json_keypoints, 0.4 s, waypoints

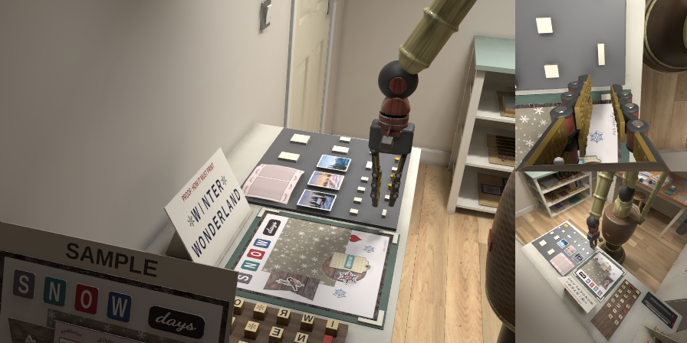R 453 47 81, -3 0 -100, -100 1 3, 22. Base. Camera 415 1258 729, 24 -86 -45, -96 -29 4
{"arm": {"points": [457.1, 47.0, 200.5, 474.1, 47.3, 79.9, 431.9, 47.7, 81.3]}, "base": [0.0, 0.0, 0.000]}

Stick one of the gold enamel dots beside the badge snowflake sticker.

{"arm": {"points": [451.2, -98.7, 200.2, 469.6, -99.3, 79.7, 427.4, -98.9, 80.7]}, "base": [0.0, -0.2, 0.000]}
